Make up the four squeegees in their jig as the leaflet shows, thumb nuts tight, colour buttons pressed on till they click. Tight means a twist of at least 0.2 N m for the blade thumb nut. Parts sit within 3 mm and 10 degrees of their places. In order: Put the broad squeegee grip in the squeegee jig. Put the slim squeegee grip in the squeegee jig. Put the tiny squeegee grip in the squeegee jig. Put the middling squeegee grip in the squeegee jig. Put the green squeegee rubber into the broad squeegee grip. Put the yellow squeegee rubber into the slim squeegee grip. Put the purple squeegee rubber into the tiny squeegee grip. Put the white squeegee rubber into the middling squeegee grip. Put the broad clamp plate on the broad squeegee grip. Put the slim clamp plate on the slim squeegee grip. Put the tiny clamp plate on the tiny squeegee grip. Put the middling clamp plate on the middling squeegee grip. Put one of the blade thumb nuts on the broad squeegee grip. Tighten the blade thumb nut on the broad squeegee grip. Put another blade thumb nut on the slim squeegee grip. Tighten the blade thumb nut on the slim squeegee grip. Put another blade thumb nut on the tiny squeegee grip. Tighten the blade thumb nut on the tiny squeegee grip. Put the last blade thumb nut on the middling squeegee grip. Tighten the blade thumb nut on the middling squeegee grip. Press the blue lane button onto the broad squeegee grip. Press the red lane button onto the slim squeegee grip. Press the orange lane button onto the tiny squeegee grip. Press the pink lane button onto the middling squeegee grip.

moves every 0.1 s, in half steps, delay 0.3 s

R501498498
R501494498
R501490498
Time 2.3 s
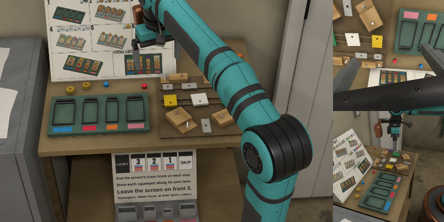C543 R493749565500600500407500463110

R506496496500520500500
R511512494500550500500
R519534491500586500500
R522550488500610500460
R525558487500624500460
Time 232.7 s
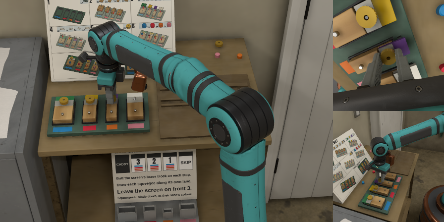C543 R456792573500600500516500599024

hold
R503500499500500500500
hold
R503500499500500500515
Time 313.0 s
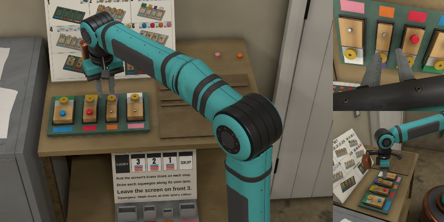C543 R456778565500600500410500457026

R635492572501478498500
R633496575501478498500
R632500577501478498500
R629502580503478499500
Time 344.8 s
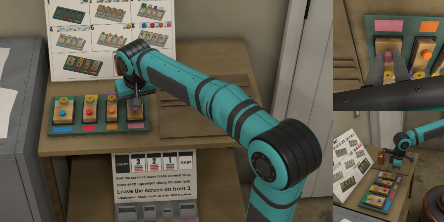C543 R475790559494598518405501468017

R503512499
R501512498
hold
R502500496
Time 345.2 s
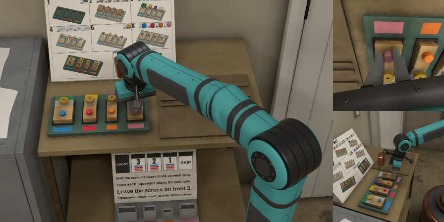C543 R475791559494598519405501468017

R502494496
R502490496
R502488496
hold
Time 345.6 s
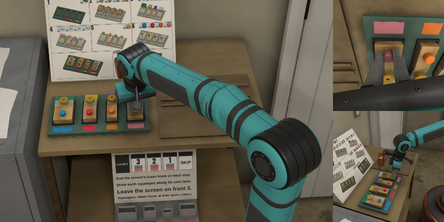C543 R475792560494598519405501468017

hold
hold
R501488498
R501482498
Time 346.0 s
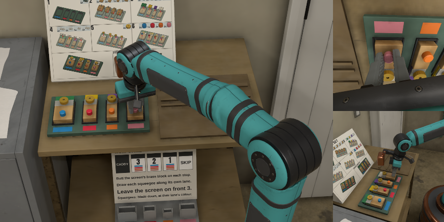C543 R475791559494598518405501468017

R501482498
hold
hold
hold
R501496498480500496500
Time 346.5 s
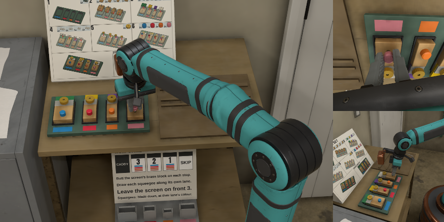C543 R475789559494598518405501468017

R501494498464500492500
R500496500464500492500
R500496500
hold
hold
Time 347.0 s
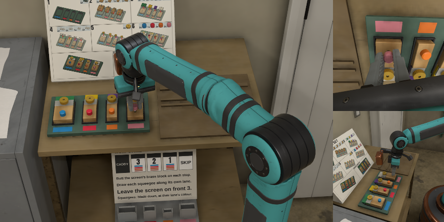C543 R475788559497600506405499468017

hold
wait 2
R503502499
R503506499
R503510499
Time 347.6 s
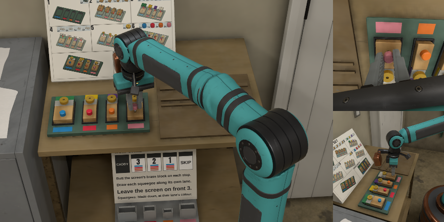C543 R475788559498600501405499468017

R501510498
R501512498
R501512498
R501514498
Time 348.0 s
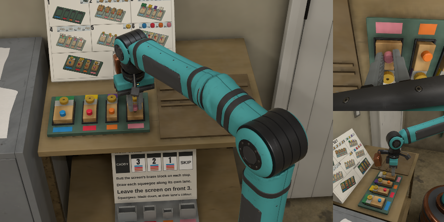C543 R475789559498600501405499468017

R501516498
R501516498
R501508498
R502498496
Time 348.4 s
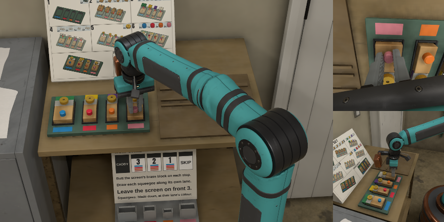C543 R475791559498600502405499468017

R502490496
R502486496
R502484496
R501488498
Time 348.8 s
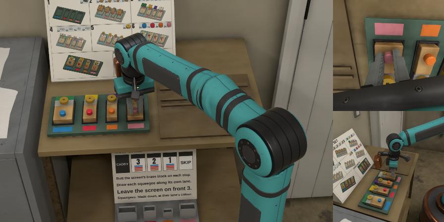C543 R475793560498600501405499468017

R501492498
hold
hold
R503490499
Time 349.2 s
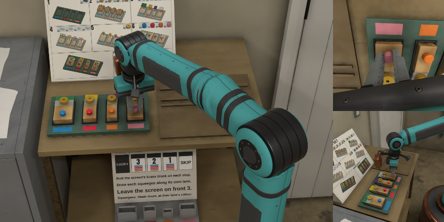C543 R475791559498600501405499468017

R501482498
R501482498
hold
hold
hold
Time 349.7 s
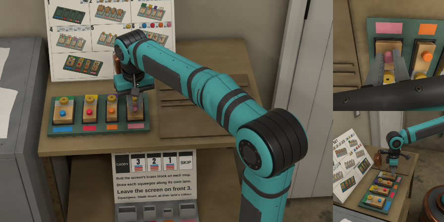C543 R475789559498600501405499468017

R503492499
R503490499504500502500
R503494497522500505500
R502500494541500511500
R501502492539500510500
hold
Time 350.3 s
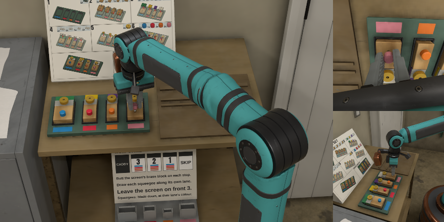C543 R475788559498600501405499468017

R500500500
hold
hold
hold
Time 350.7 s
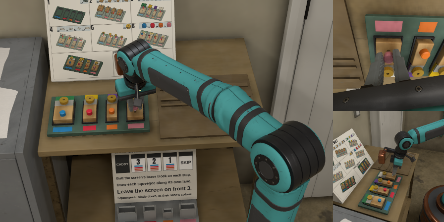C543 R475788558494598521405501468017

hold
hold
hold
R503498497
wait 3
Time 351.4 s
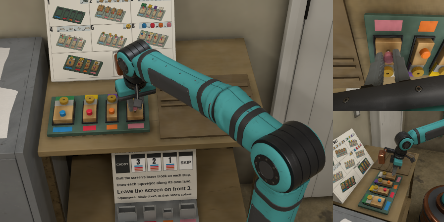C543 R475788559494598521405501468017

R501500498
R501504498
R501508498
R501510498
R501512498
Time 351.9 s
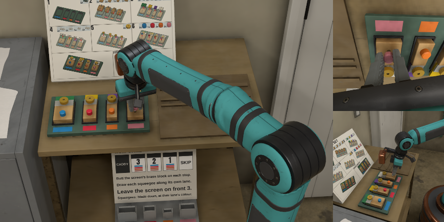C543 R475788559494598521405501468017

R501512498
R501516498
R501516498
R503514499
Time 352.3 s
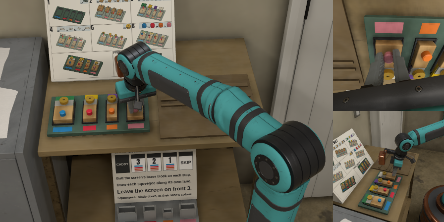C543 R475790559494598521405501468017

R500512500500500500500
R500500500
R500492500
R500486500
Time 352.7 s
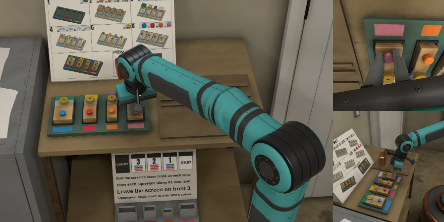C543 R475792558493597521405501468017

R501482498
hold
hold
hold
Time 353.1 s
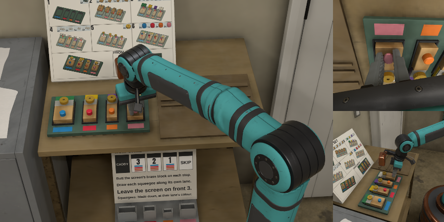C543 R475792559494598521405501468017

hold
R501492498
R507488499498500499500
R536488502487500495500
R572494509472500490500
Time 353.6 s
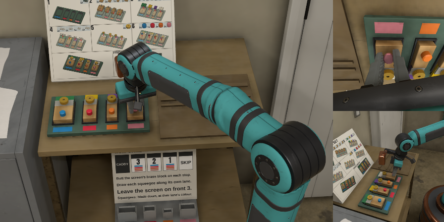C543 R475790559493598521405501468017

R613512515452500484500
R633528519442500482500
R626542516445500481500
R599544511456500486500
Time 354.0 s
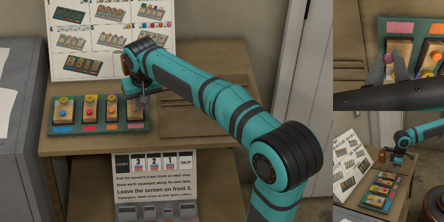C543 R480789559496599515405501468017

R559536505474500489500
R528528501
R507516499
R501510498
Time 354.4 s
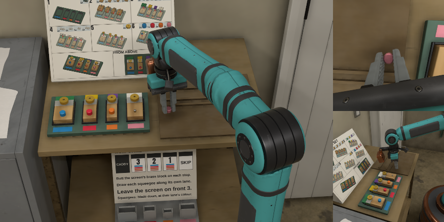C543 R501795562505599484405499468017

hold
R500502500
hold
hold
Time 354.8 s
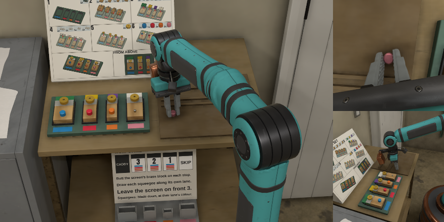C543 R504799563508597479405500468017

R501498498
R501498498500500500515
R501498498500500500510
hold
hold
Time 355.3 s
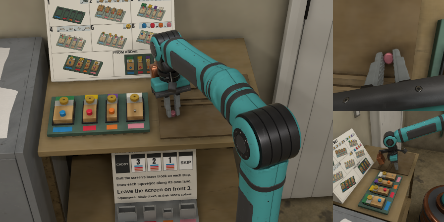C543 R504800563508597479405500468017

hold
hold
hold
hold
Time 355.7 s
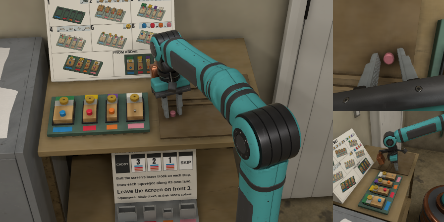C543 R504800563508597478405500468032

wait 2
R500498500513500505500
R499498502525500508500
R499496502534500512500
R501496503534500512500
R501496503525500508500
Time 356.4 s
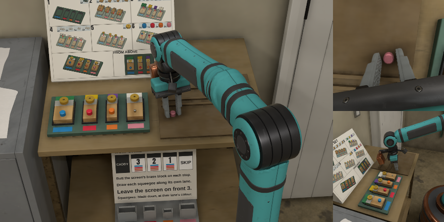C543 R504800563506598482405500468027

R500498500
hold
hold
hold
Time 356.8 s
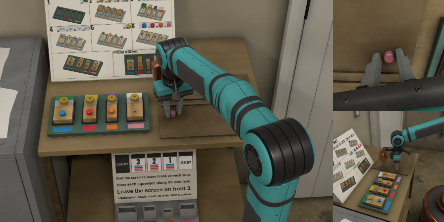C543 R504799563500600499405500468027

R501496498500500500473
hold
hold
hold
hold
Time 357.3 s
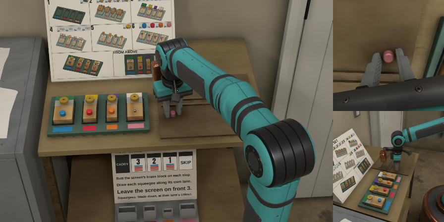C543 R504799564500600500405500468027

hold
R501494498
R499486497
R486472496
R466460494
R434452492
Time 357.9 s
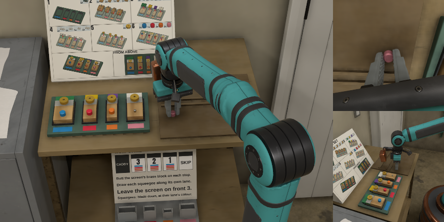C543 R504799564500600500405500468017

R408452487
R389458486
R388470483499500502500
R406488487
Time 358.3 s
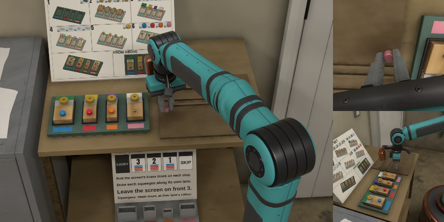C543 R497793563501600500405501468017

R432502491
R464506493
hold
hold
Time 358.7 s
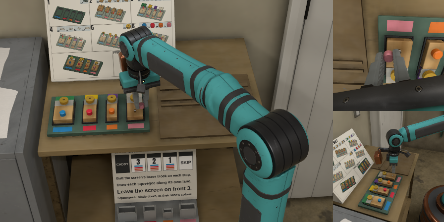C543 R480788561501600500405501468017

R503498499
hold
hold
hold
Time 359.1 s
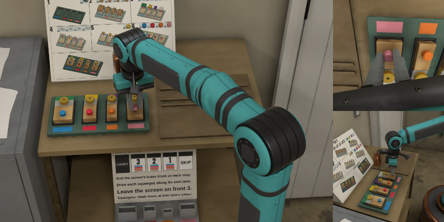C543 R475789560500600500405500468017

R500500500
R499504502
R499510502
R500512500
R501512498
R502512496
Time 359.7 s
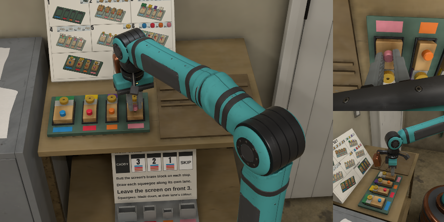C543 R475790560500600500405500468017

R503510499
R503508499
hold
hold
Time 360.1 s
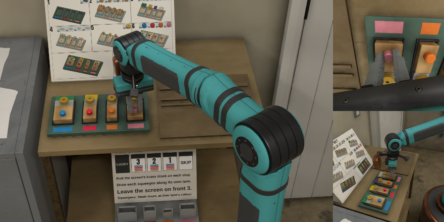C543 R475792560500600500405500468017

R503502499
R503498499
R503494499
R501490498
R501490498
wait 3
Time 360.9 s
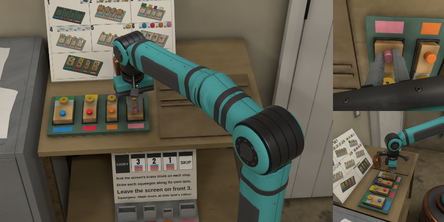C543 R475792560500600500405500468017

R503500499500498500500
R503504499500496500500
hold
R501502498
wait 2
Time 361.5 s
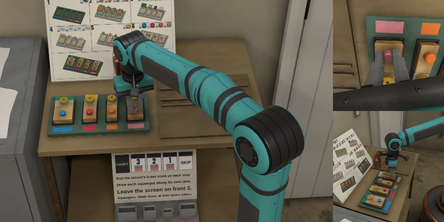C543 R475792560500600500406500467017

hold
R501498498500500500515
R501498498500500500510
hold
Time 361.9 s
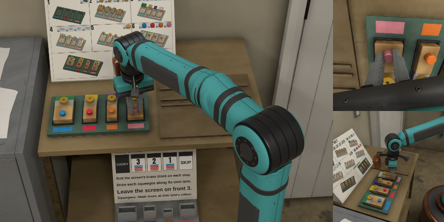C543 R475792560500600500406500466017

hold
hold
hold
R501482498
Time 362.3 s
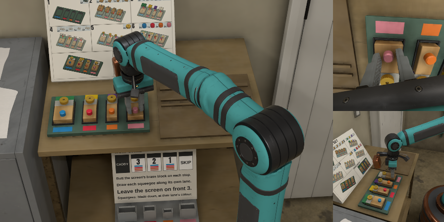C543 R475792560500600500406500466027

R499462497
R488438486502506501500
R476422475500512500540
R461406460500520500540
R449394451500524500540
R443388446500528500540
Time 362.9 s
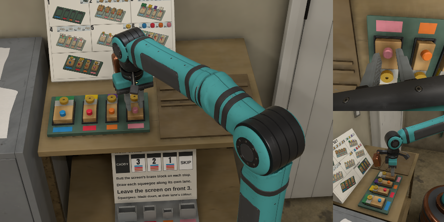C543 R475789560500600500406500466027

R440388442500528500529
R445404449499524502500
R456426455499520502500
R475456472
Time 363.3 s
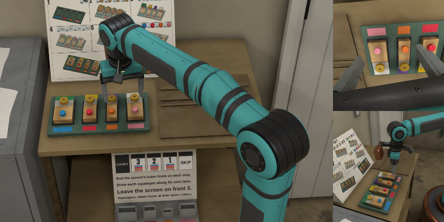C543 R466770552500600501402500480102

R488480486498506499500
hold
hold
R503498499
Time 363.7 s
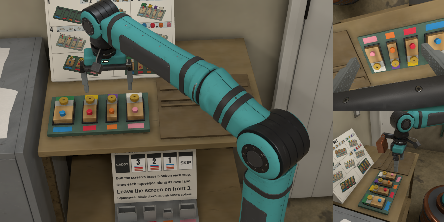C543 R458757545500600501400500492110

hold
hold
hold
R503498499
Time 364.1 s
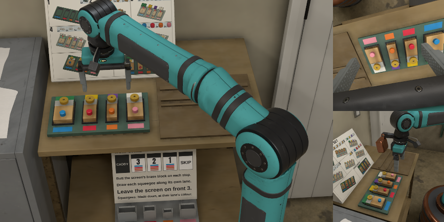C543 R457756544501600500400501493110

hold
hold
hold
hold
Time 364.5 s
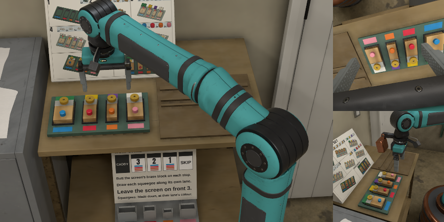C543 R457756544500600500400500493110

hold
hold
hold
hold
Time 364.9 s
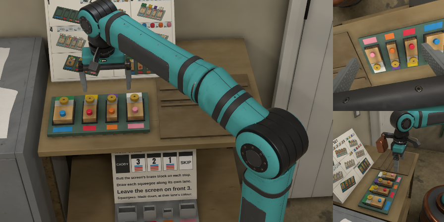C543 R457756544500600500400500493110

done
